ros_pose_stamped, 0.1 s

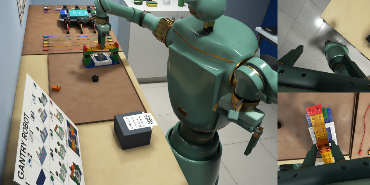R 284 -541 933, 1 -1 -100, -19 -98 1, 38. L 360 355 1038, 0 0 -100, 9 -100 0, 110. Base. Camera 943 635 1563, -52 -64 -57, -81 58 9
right_pose: {position: {x: 0.2840, y: -0.5407, z: 0.9330}, orientation: {x: 0.995, y: -0.096, z: 0.007, w: 0.005}}
right_gripper: {position: 0.0385}
left_pose: {position: {x: 0.3600, y: 0.3553, z: 1.0379}, orientation: {x: -0.999, y: -0.047, z: -0.001, w: 0.001}}
left_gripper: {position: 0.1100}
base: {forward: 0.0000, left: 0.0000, turn_left: 0.000}

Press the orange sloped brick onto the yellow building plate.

right_pose: {position: {x: 0.2837, y: -0.5405, z: 0.9359}, orientation: {x: 0.995, y: -0.095, z: 0.007, w: 0.005}}
right_gripper: {position: 0.0456}
left_pose: {position: {x: 0.3597, y: 0.3556, z: 1.0377}, orientation: {x: -0.999, y: -0.047, z: -0.001, w: 0.001}}
base: {forward: -0.0001, left: -0.0001, turn_left: 0.000}
